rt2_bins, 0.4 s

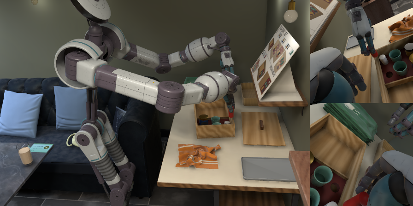R 737 133 165, 17 -1 -98, -1 100 -1, 22, tips 21 37 153, 31 81 155, 6 79 154. L 717 378 254, 0 0 -100, -37 93 0, 30, tips 21 -33 153, 30 -83 155, 6 -83 155. Base. Camera 677 -1515 1025, -21 87 -44, 98 18 -9

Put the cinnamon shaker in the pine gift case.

0 107 171 122 129 128 138 239 128 128 128 128 128 128 128 128 128 128 128 128 128 128 128 191 128 128 128 128 128 128 128 128 128 128 128 128
